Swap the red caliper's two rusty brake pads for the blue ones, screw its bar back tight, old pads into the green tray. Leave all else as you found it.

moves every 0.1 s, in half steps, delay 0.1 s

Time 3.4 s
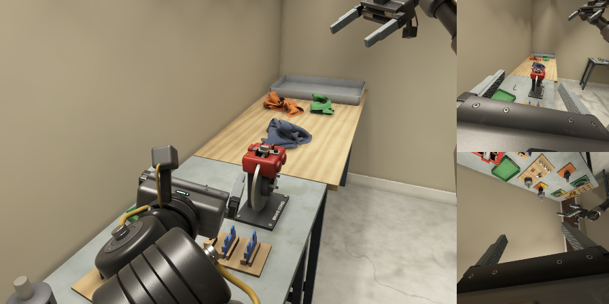C527 R566529445417550474536511408110e643503520 L488566365520507598596520479110e528587271

hold
B502500495
B505500481
B510500463
R499502506 L499500508 B514499449
R500502510 B517499441
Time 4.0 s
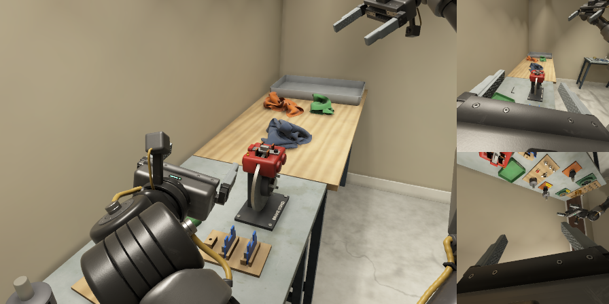C527 R569529451415550480529512405110e649503521 L485566377528507596594520471110e520587279

L499500508 B518499439
B517499442
L502500498 B513499452
B509500467
B504500485
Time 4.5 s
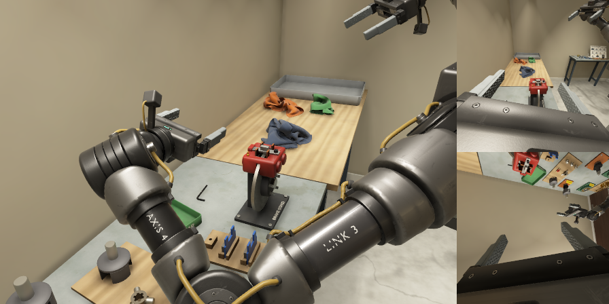C527 R580529472413550498509511401110e674503521 L482567417547507588586520452110e495587314

R499498494 L501498492
hold
R499500496
hold
hold
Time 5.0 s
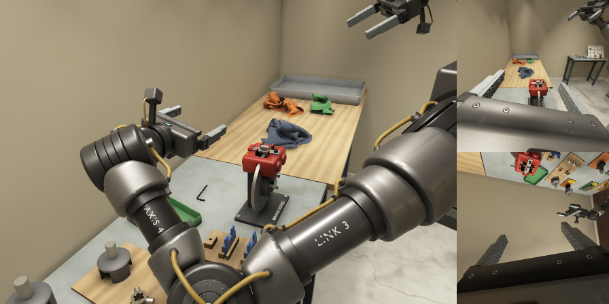C527 R580529472413550499507511401110e677503521 L482566418549507587585520451110e493587318

L500500502
hold
hold
R480526501489520494460
R460554504476542488460e430432456
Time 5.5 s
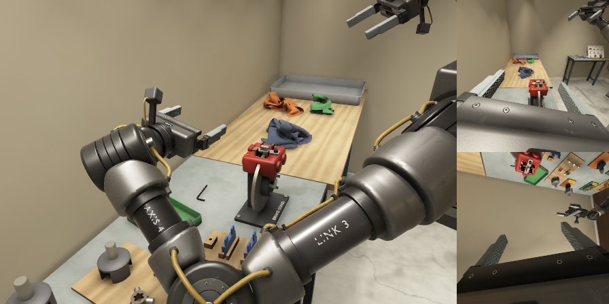C527 R580529472413550500505510401110e676503521 L483566419549507587585520451110e493587318

R450566504469552483460e421412431
R450568502469556483460e415416422
R452570501469556483460e403436422
R454570503469556483460e395464435
R454570505469556483471e392486444
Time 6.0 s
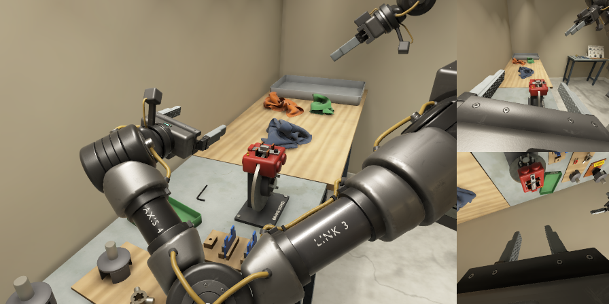C527 R567548473429567523457485411041e654484505 L482567418548507587585520451110e493587318

R454572503469556483500e402490442
R453574499467556483500e407504450
R453572497469556483500e408524466
R453570497469554483500e409540478
R453572497469554485500
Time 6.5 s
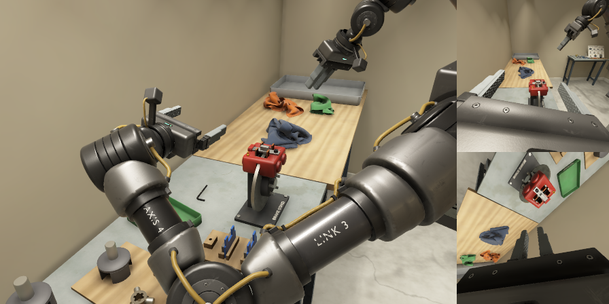C527 R554568473458585531416476452019e627485491 L482567419548507587585520451110e493587318

R455572497469554485500
R455572495467554483500
R454568491467554483500e434558482
R454568491469556483500e437554473
R454564491471554484500e440564477
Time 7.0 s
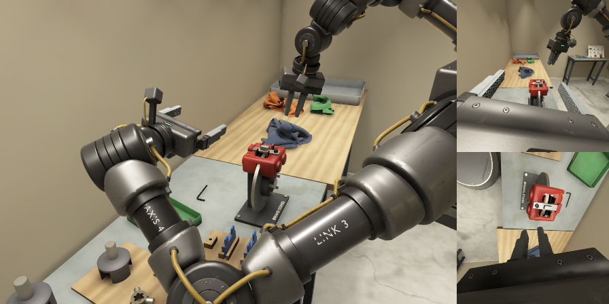C527 R541588471487598517401485508019e605500486 L482567419548507587585520451110e493587318

R456566491472550486500e445574484
R469562495478536491500
R484554499487520496500
R494532501496508499500
hold
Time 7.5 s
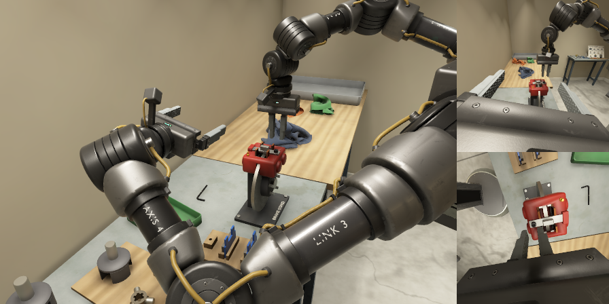C527 R532604469500600500409501542019e592517482 L482567419548507587585520451110e493587318

hold
hold
R500522502
R499540504
R500540502
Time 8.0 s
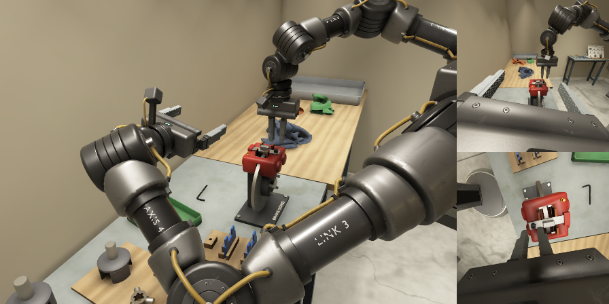C527 R532607470500600500409500542019e591520483 L482566419549507587585520451110e493587318

R500528500
R502524500
R502520500
R500512500
hold
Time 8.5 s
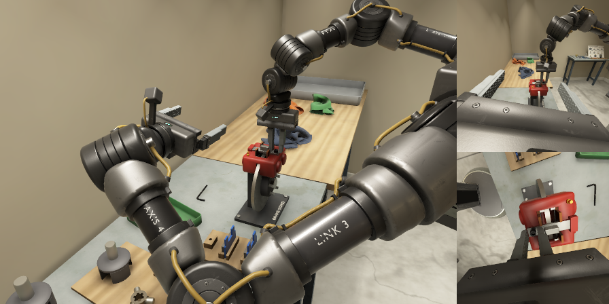C527 R532615470500600500409500542019e590525484 L482566419549507587585520451110e493587318

hold
R502500500500500502480
hold
hold
hold
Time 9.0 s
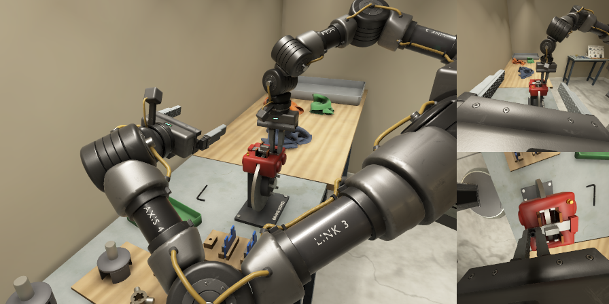C527 R532615470499600500409499542012e590526484 L482567419549507587585520451110e493587318

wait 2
R500498500500492498500
R500498500500454498500
R500498500500414500500
R500498500500396502500e504470487
R500498500500392500500
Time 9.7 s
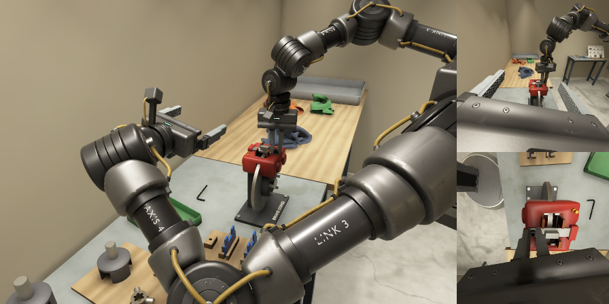C527 R532615470500600500401500511012e590524483 L482566419549507587585520451110e493587318

R500498500500392500500e500484490
R500498500500392500500e502496500
R500498500500392500500e500500500
R500498500500392500500e500500500
R500498500500392500500e500498498
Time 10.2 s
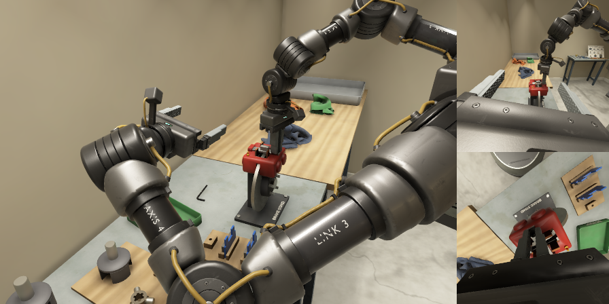C527 R532615470500600500439500421011e590520481 L482567419549507587585520451110e493587318

R500498500500392500500e500500500
R498498500500392500500e500504502
R498498500498392500500e500502502
R500498498498392500500e500498500
R500498498500392500500e500498498
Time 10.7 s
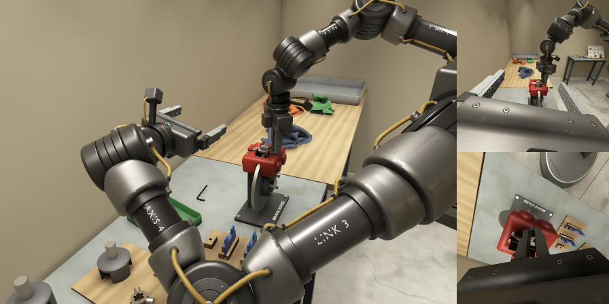C527 R532615470501600500535500406011e590520481 L482566419549507587585520451110e493587318

R500498498500390500500e500500500
R500498498500392500500e500500500
R500498498500394500500e502498500
R500498498498400500500e502498500
R500498498498438500500
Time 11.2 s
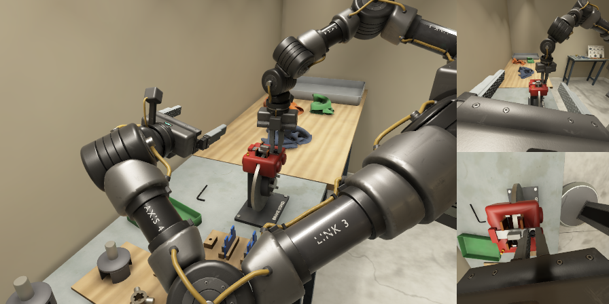C527 R532615470500600501598500481011e590520480 L482567419549507587585520451110e493587318

R500498498500478500500
hold
hold
R500498498500502500510
R500498498500502500505
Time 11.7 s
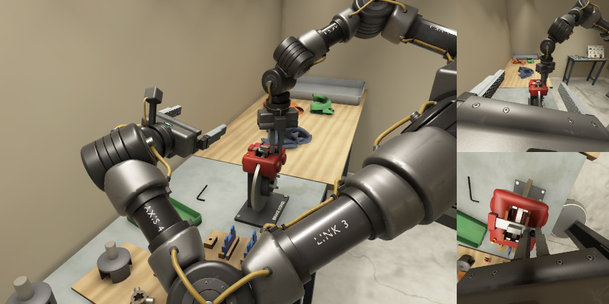C527 R532615470500600500600500509011e590520480 L482567419549507587585520451110e493587318

hold
hold
R502500502500508500500
R502500502500542500500
R500500500500580500500
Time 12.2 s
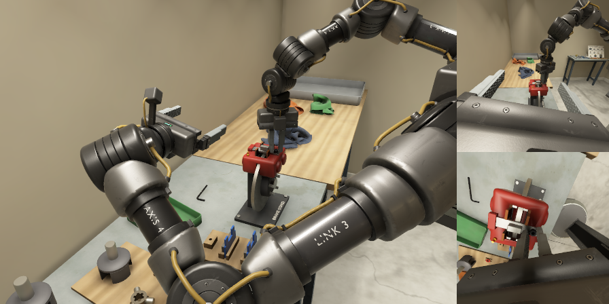C527 R532614470501600501600499507016e590520480 L482567419548507587585520451110e493587318

R500500500500598500500
R502500500500600500500
R502500500500602500500
R500500500500600500500
R500500502500602500500e499516508
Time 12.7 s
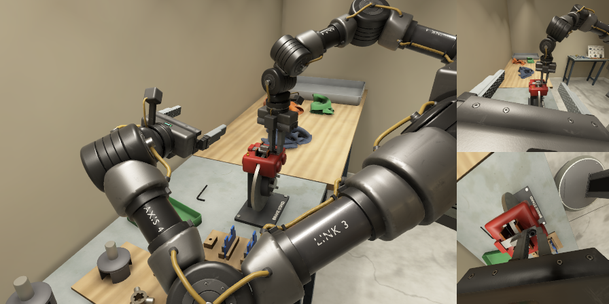C527 R532614470501600500570499428016e590526484 L482567419549507587585520451110e493587318

R502500500500600500500e501506506
R502500500500600500500e500500502
R502500500500600500500e500498500
R500500500502600500500e502498500
R500500500502602500500e500502500
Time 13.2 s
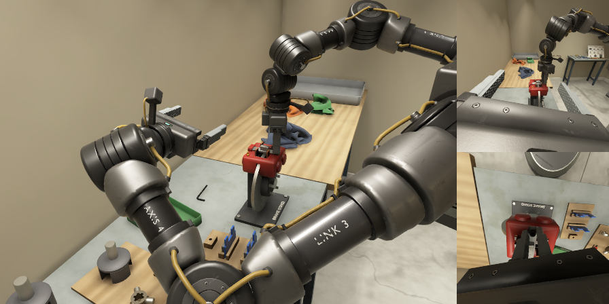C527 R532614470500600499481499402016e590528485 L482567419549507587585520451110e493587318

R500500500500602500500e500500500
R500500500500602500500e500504502
R500500500500602500500e500500500
R500500500500602500500e502494500
R502498500500600500500e502498502
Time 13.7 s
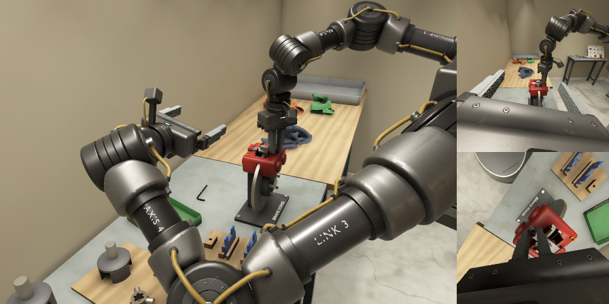C527 R532615470500600500409500459016e590528485 L482566419549507587585520451110e493587318

R502500500500600500500e500500500
R500500502500600500500e500500500
R500498500500594500500e500498500
R500500500500560500500
R500500500500520500500
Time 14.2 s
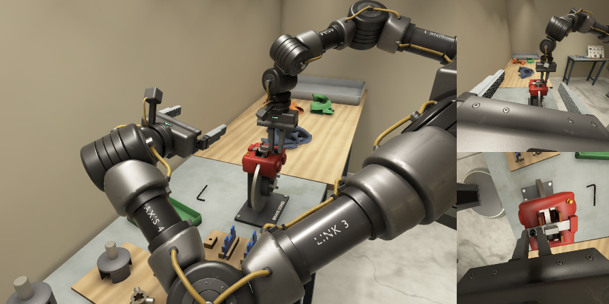C527 R532614470500600500413500550016e590528485 L482567419549507587585520451110e493587318

hold
R502500500500500500483
hold
hold
hold
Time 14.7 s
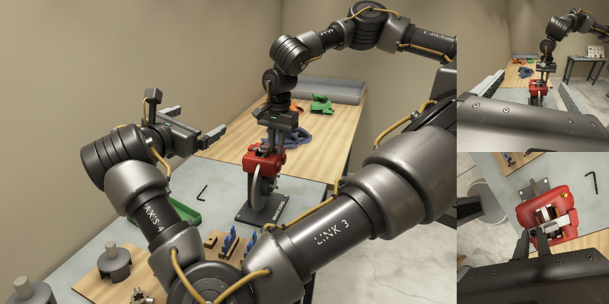C527 R532615470500600500418500557012e590528485 L482567419549507587585520451110e493587318

hold
hold
R500498500500492500500
R500498500500456500500
R500498500500420500500
R500498500500404500500
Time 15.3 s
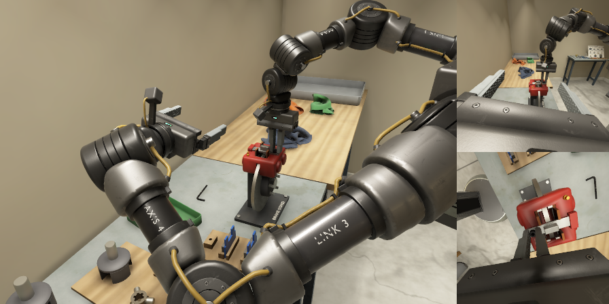C527 R532615470500600500411500545011e590527485 L482567419549507587585520451110e493587318

R500498500500400500500e504470485
R500498500500398500500
R500498500500400500500
R500498500500398500500e500486490
R500498500500400502500e502492498
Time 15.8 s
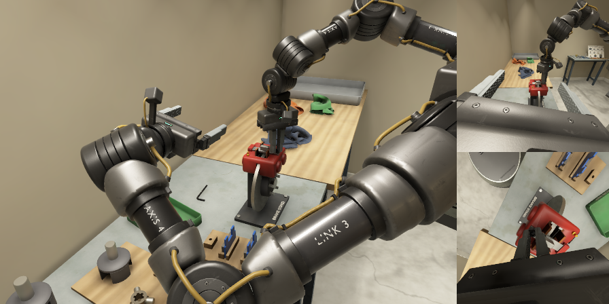C527 R532615470500600499411500454011e590521481 L482566419549507587585520451110e493587318

R500498500500400502500e500498500
R500498500500398500500e500500500
R500498500500400500500e500502500
R500498500500398500500e500502500
R500498500500398500500
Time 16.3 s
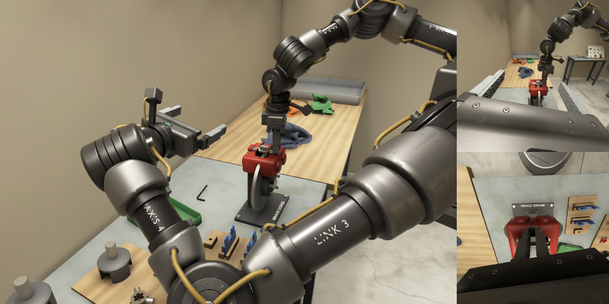C527 R532615470500600500485500401011e590520481 L482567419549507587585520451110e493587318

R500498500500400500500e500496498
R500498498500398500500e501502504
R500498498498400500500e500500502
R500498498498398500500e500498498
R500498498500398500500e500502500
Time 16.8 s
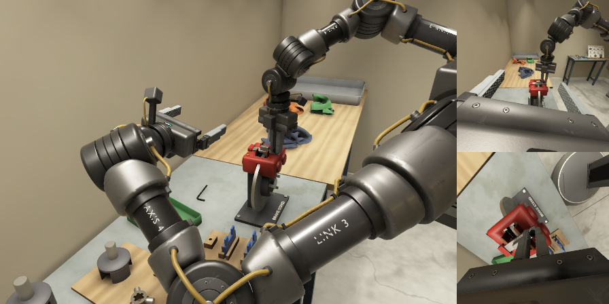C527 R532614470501600500572500431012e590520480 L482566419549507587585520451110e493587318

R500498498500400500500e500502502
R500498498500400500500
R500498498498400500500e501488492
R500498498500406500500
R500498498500442500500
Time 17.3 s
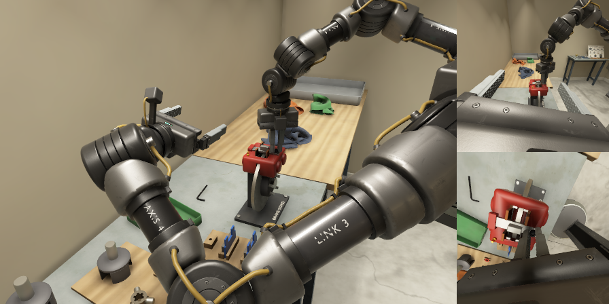C527 R532614470500600500598500519012e590518479 L482567419549507587585520451110e493587318

R502498498500478500500
hold
hold
R502498498500500500510
R502498498500500500505
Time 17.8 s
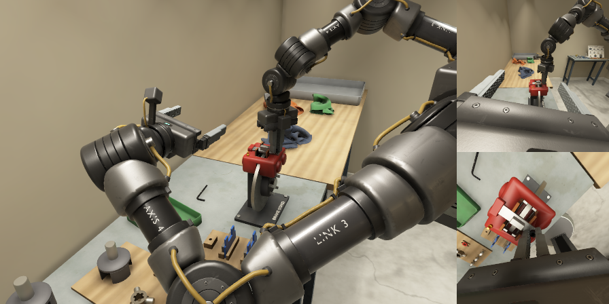C527 R532614470500600501589500545011e590517478 L482567419549507587585520451110e493587318

hold
hold
R500500502500510500500
R500500502500548500500
R500500502500588500500
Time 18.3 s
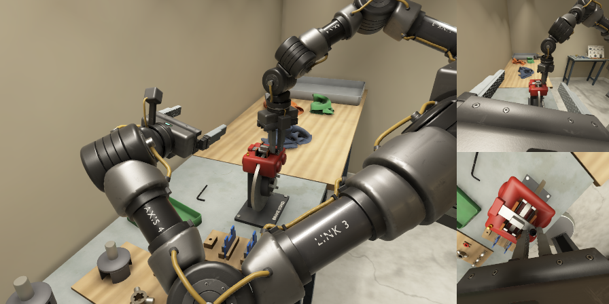C527 R532614470500600501592500538016e590517478 L482566419548507587585520451110e493587318

R500500500500606500500
R500500500500608500500
R502500500500608500500
R502500500500610500500
R500500500500610500500
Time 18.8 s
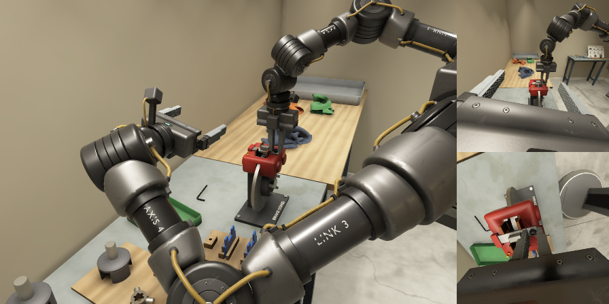C527 R532614470501600500583500444016e590523482 L482567419549507587585520451110e493587318

R500500502500610500500
R500500500500608500500e501512508
R502500500500610500500e502498502
R502500500500610500500e502492500
R502500500500610500500
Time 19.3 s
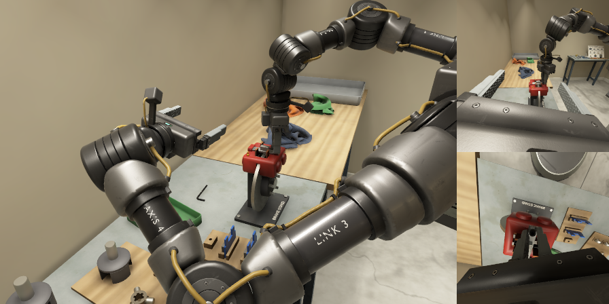C527 R532614470500600499493499400016e590528485 L482567419549507587585520451110e493587318

R500500500500608500500e498504500
R500500500500610500500e499494496
R500498500502610500500e500498498
R502500500500610500500e500498500
R500500500500610500500e500498498
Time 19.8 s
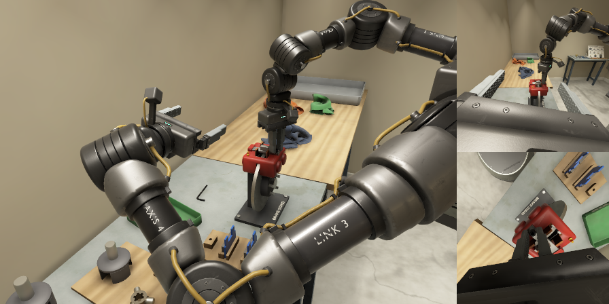C527 R532614470500600500410500456016e590528485 L482566419549507587585520451110e493587318

R500498502500608500500e500500500
R500500500500608500500e500500500
R502500500500602500500e500500500
R502500500500564500500
R500500500500524500500
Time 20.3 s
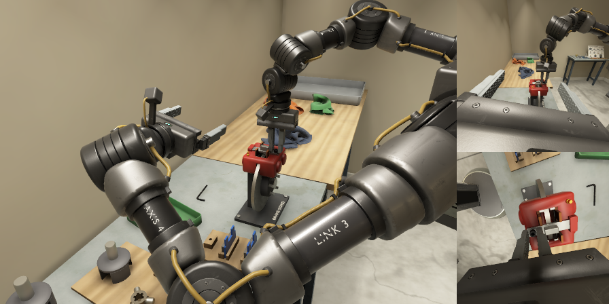C527 R532614470500600500412500548016e590527485 L482567419549507587585520451110e493587318

hold
R500500500500500500483
hold
hold
hold
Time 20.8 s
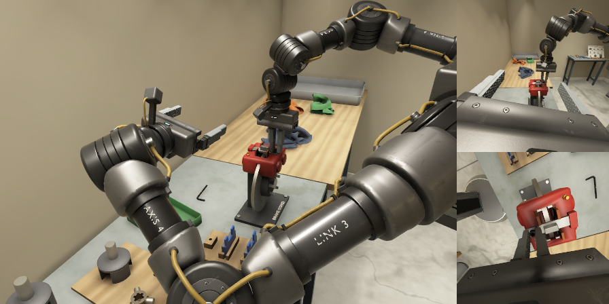C527 R532614470500600500415500552012e590528485 L482567419549507587585520451110e493587318

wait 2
R500500500500492500500
R500498500500456500500
R500498500500420500500
R500498500500404500500
R500498500500398500500e504470487
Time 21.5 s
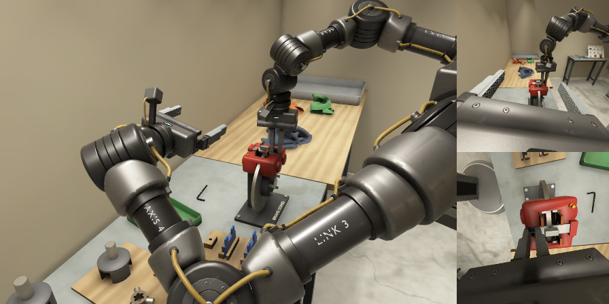C527 R532614470500600500403500523012e590526484 L482566419549507587585520451110e493587318

R500498500500398500500
R500498500500400500500
R500498500500400500500
R500498500500400500500e501494496
R500498500500400502500
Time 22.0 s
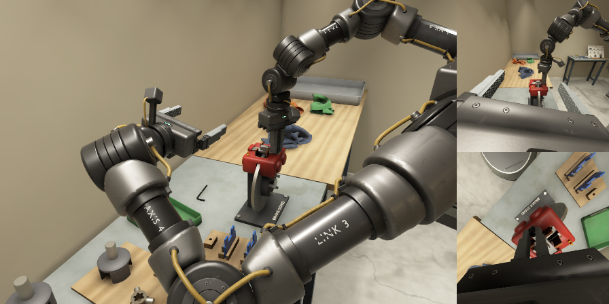C527 R532614470500600499425500434012e590520480 L482566419549507587585520451110e493587318

R500498500500398502500e500498500
R500498500500400500500e498504502
R500498500500400500500e498502500
R500498500500400500500e500500500
R500498500500398500500e500502500
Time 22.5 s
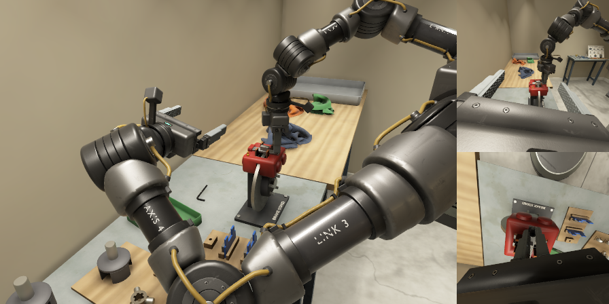C527 R532614470500600500511500401012e590519480 L482566419549507587585520451110e493587318

R500498498500398500500e500502500
R500498498500398500500e500500500
R500498498498400500500e500498500
R500498498498398500500e500498500
R500498498500398500500
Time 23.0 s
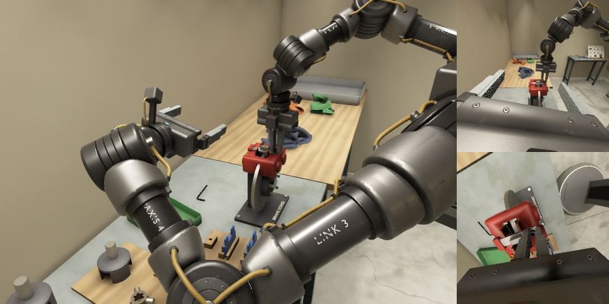C527 R532614470500600500587500451012e590520480 L482566419549507587585520451110e493587318

R500498498500398500500
R500498498500400500500
R500498498500406500500
R502498498500442500500
R502498498500480500500
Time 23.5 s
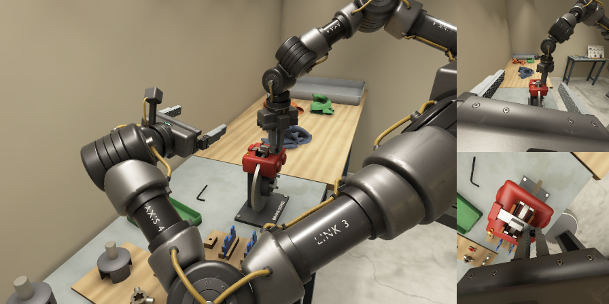C527 R532614470500600500591500542012e590515477 L482567419549507587585520451110e493587318

hold
hold
R502498498500502500510
R502498498500502500505
hold
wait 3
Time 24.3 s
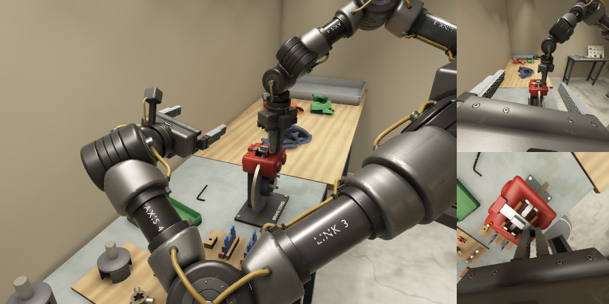C527 R532614470500600501586500550012e591514476 L482567419549507587585520451110e493587318

hold
hold
R500502502500508500500
R500500502500542500500
R500500502500580500500e499524520
